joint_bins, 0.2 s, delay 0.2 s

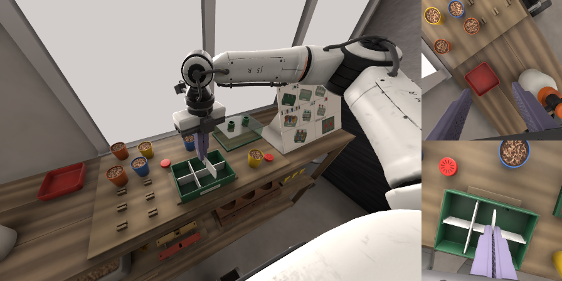R joints 108 34 -99 102 -76 88 57, 444 -130 906, 0 1 -100, 17 -99 -1, 2. L joints 137 26 -131 52 -48 104 -98, 537 298 1118, 0 0 -100, -91 41 0, 70. Torso joints 268. Base. Camera 147 -33 1245, 69 -29 -66, -39 -92 0

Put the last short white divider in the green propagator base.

128 129 128 129 128 128 129 0 128 128 128 128 128 128 128 139 128 128 128 128
